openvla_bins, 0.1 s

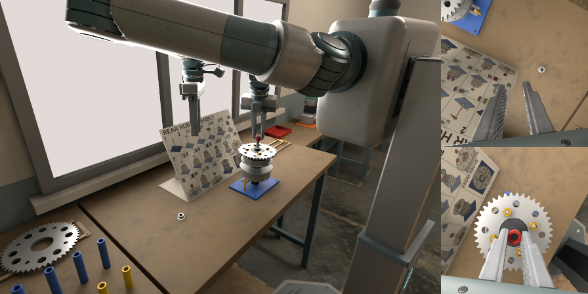R 150 -47 980, 7 82 57, 93 15 -32, 21. L -84 -56 839, 0 92 40, -12 40 -91, 27. Base. Camera 579, 1 -92 -40

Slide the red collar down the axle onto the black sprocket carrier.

127 136 131 128 128 128 0 128 128 128 128 128 128 53 128 128 128
